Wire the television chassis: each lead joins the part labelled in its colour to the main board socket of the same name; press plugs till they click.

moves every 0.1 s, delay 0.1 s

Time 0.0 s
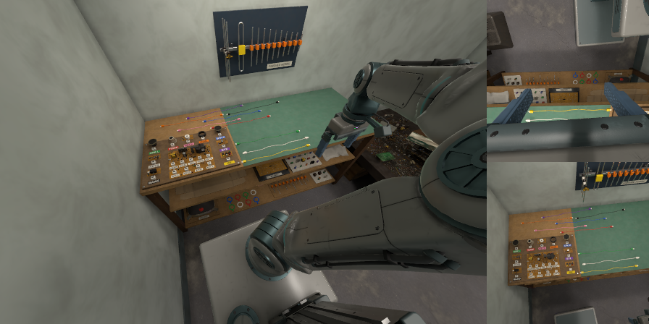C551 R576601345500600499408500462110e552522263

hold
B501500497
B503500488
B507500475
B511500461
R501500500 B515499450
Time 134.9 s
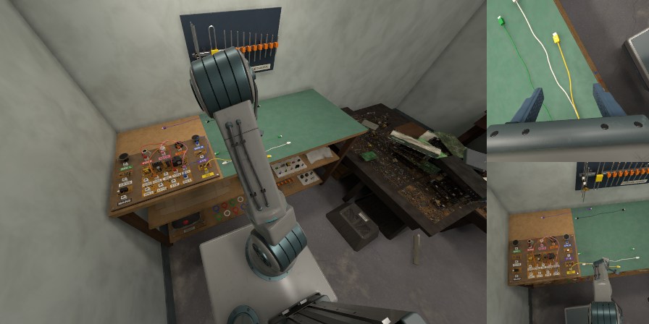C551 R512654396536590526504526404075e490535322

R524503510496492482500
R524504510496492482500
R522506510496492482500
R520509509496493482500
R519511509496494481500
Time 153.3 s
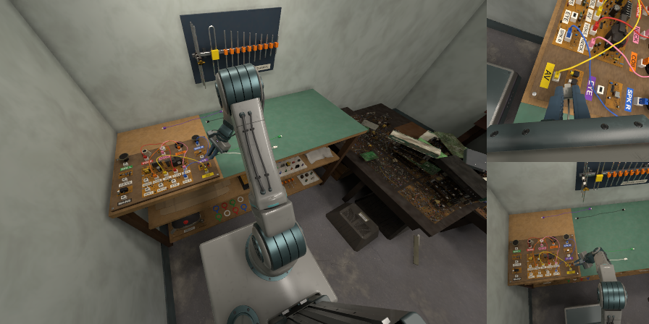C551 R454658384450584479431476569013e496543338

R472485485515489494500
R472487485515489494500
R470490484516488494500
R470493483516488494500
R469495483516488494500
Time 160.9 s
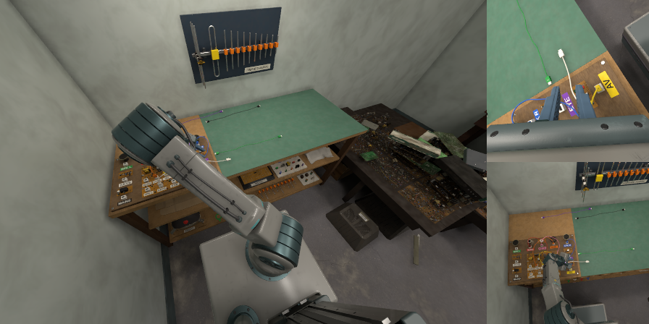C551 R453654388552580529505531405023e457552311

R527504520488491486500
R525508519488492486500
R523513517488492487500e494522520
R520517514490493489500e493523518
R516518510492494491500
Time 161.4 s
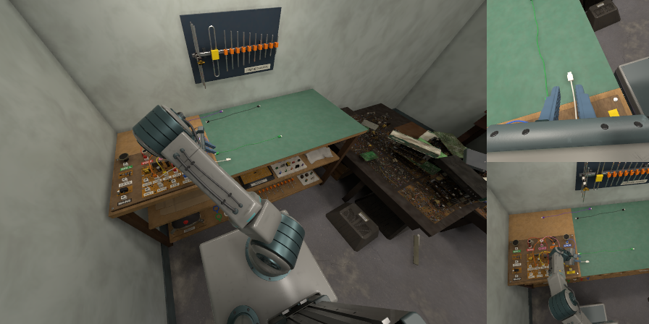C551 R465659397566572521523508403023e455562322

R511516506495496494500
R507512503497498497500
R503506501
R501502500
hold
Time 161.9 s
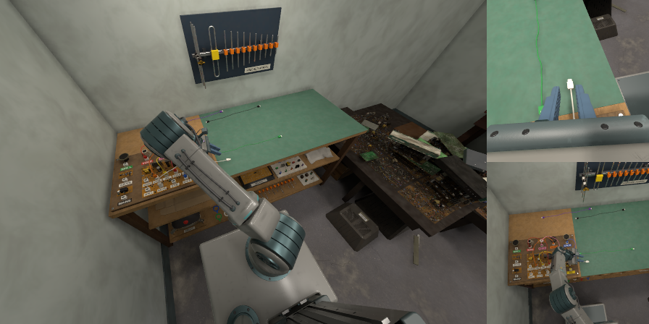C551 R469664399569569520527501404023e454567325

hold
R503506501500500499500
R508513502500499498500
R513521503500498498500
R516525503499498497500
R517527503499498497500
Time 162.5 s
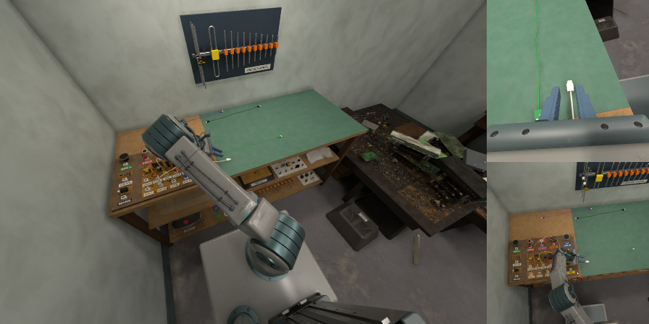C551 R473672400571567521529500404023e453571327

R516527503500498497500
R512521503
R508516502500499500500
R504510502
R503508500
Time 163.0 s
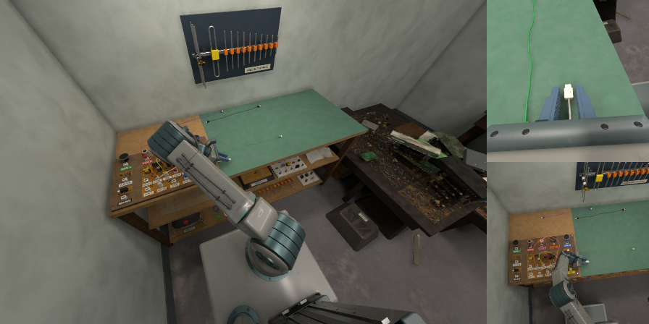C551 R478681401572566523531499405023e452578330

hold
hold
hold
R500500500500500500477
hold
hold
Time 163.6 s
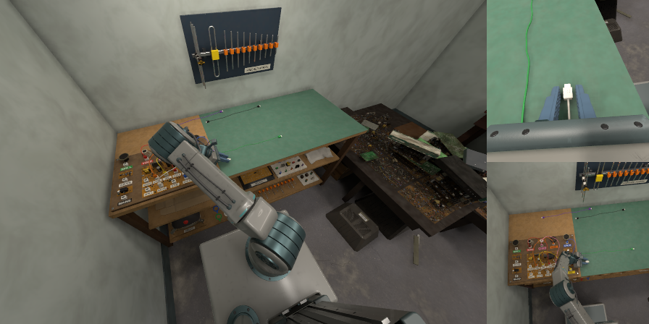C551 R479683401572566523531499405013e452579330

hold
R500498500
R500494500
R500489500
R500485500
R500485500
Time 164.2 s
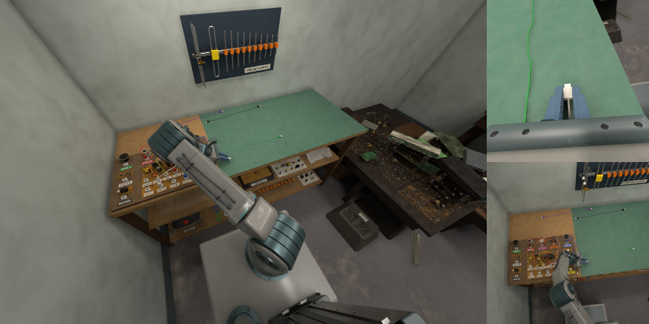C551 R479679401572566523531499405013e452576330

R500486500
R501491500
hold
hold
hold
R496496498501501502500
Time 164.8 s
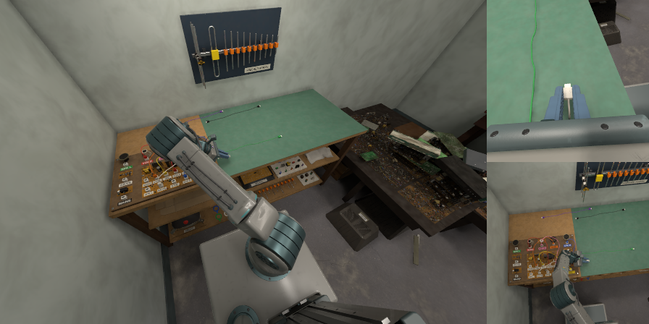C551 R479675401572566523531499405013e453573329

R491491494502502505500
R482482489503503510500
R476476485503505514500
R470470483504506517500
R467467481505507519500
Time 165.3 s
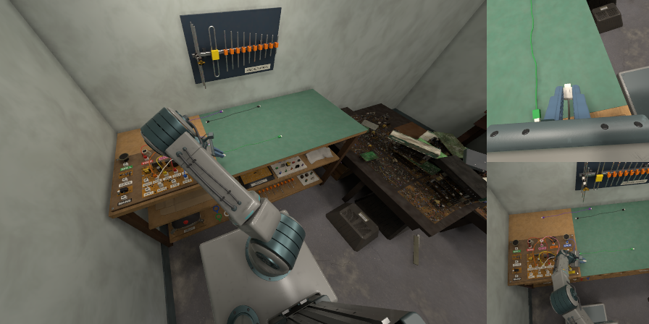C551 R469666396560577522524509403013e458560323

R466464480505508519500
R466463480504509519500e520464476
R467461481504509518500
R467459481504510518500
R468456481504510518500
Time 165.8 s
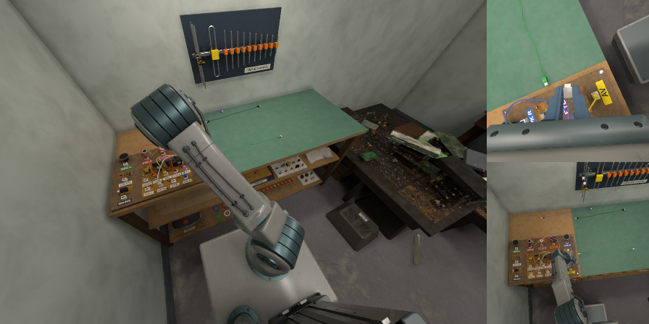C551 R452647386536591522504522403013e468542312

R468455481504510518500
R465456481504511518500
R461459481503511517500
R456466481503511516500
R451473481503511516500
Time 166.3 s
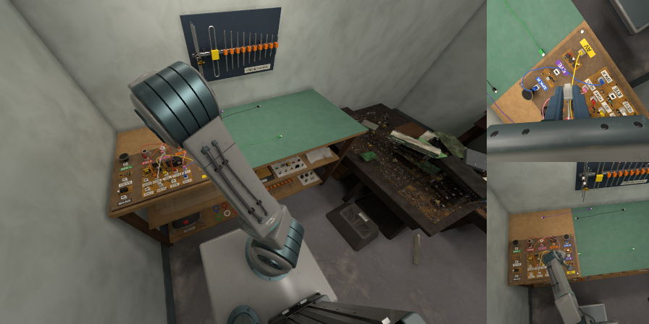C551 R434626376512596523478526406013e478531301

R446480480503512515500
R444485481503512515500
R443490481503511514500
R443492481503511514500e482508487
R442494481502512513500
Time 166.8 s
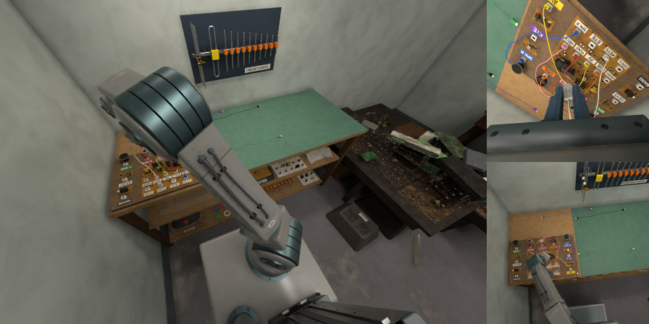C551 R406619366493596528454522414013e473533296

R442496482502512513500
R443502485503512512500
R445509487503511511500
R447520490503511511500
R451529495503511510500
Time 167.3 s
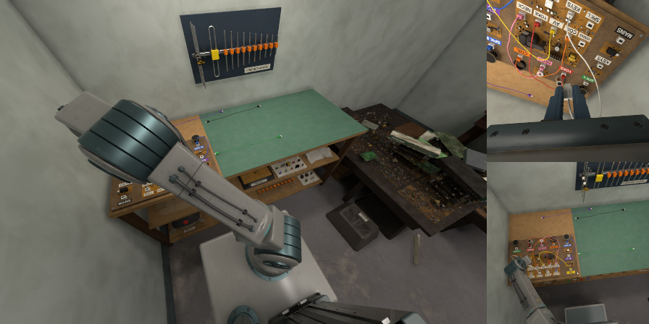C551 R375623358480591536432513428013e459543291

R458538500503512510500
R462544503503512509500
R466548505504511509500
R468549505504511509500
R470549505504511508500
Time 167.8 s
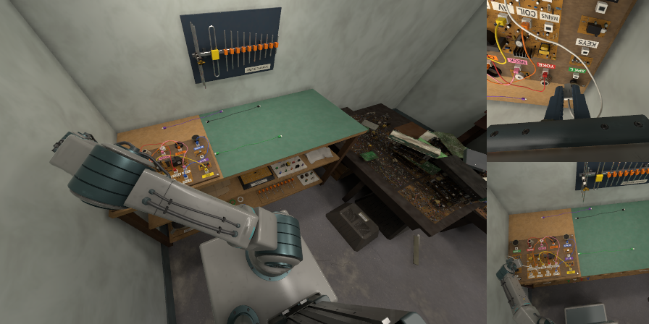C551 R359643359475586544418506442013e443562289

R472549505504511507500
R477547504504510506500
R483544503504509506500
R489535502503507505500
R493528501502505503500
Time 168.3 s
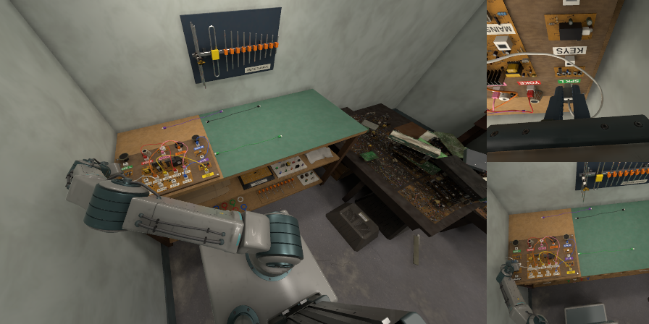C551 R348667361475580554409500458013e432585286

R497518501
R499511501
R500504501
hold
R501500500500501500500
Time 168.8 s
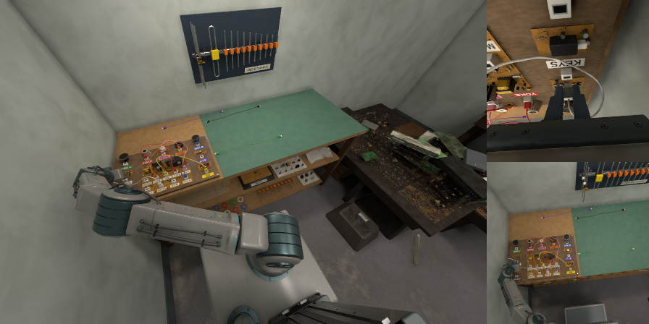C551 R347671361475580555409500459013e431591286

hold
hold
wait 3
R500500501
hold
hold
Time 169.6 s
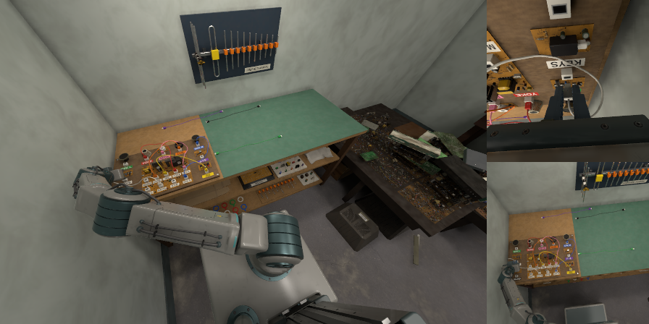C551 R347671361476580555408500460013e431591286

hold
R500504501502499501500
R499509501504499501500
R500510501
R499507500
R500505500
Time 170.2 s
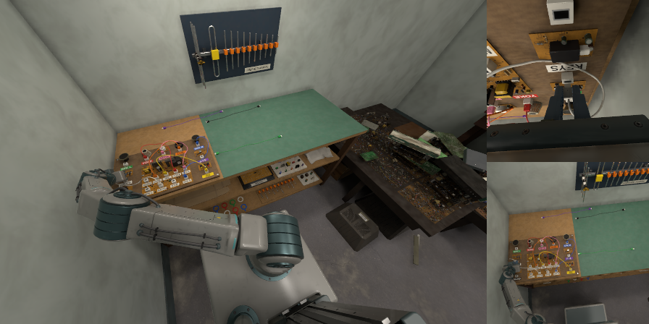C551 R347674362474577558409501459013e430594285

R500507500
R500508500
R501510500499500500500
R501512500498501499500
R501514500
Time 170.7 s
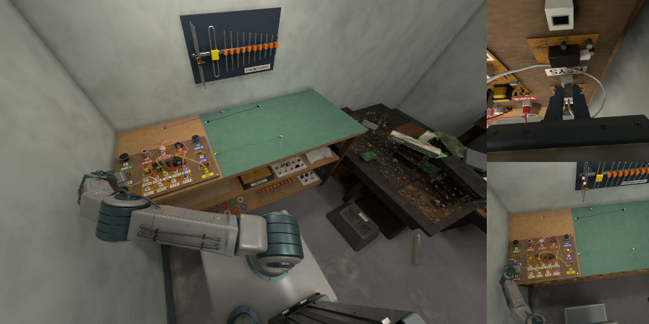C551 R346675362473577558409500459013e429595285

R501515500497500498500
R501512500
R501508500498500499500
R501502500500500500500
R501501500
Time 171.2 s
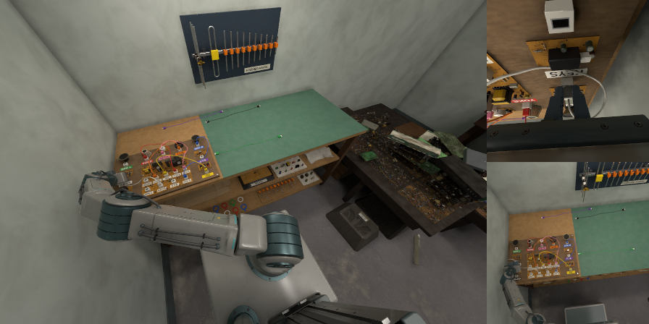C551 R346676362474577558409500459013e430595285

hold
hold
R500501501499501500500
hold
R500503501499501500500
R500506501
